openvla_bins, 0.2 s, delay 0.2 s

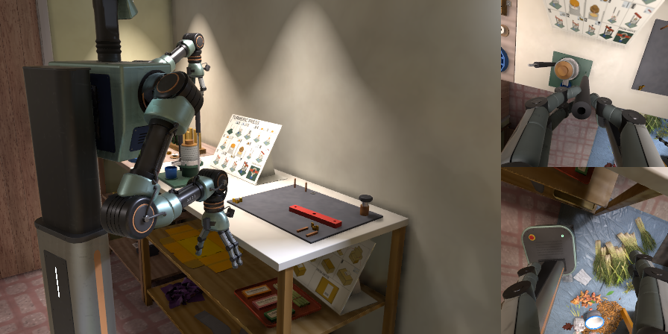R -99 267 1281, 4 97 24, 82 10 -56, 126, tips 0 -75 146, 12 74 147, -12 74 147. L -234 -310 1887, 3 93 36, 71 23 -66, 9, tips 0 14 145, 12 -13 146, -12 -12 146. Base. Camera 1426, 1 -96 -27

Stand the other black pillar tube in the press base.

128 128 128 128 128 128 255 128 128 128 128 128 128 128 128 128 128 146 134 128 128 128 0 128 128 128 128 128 128 128 128 128 128 128 128
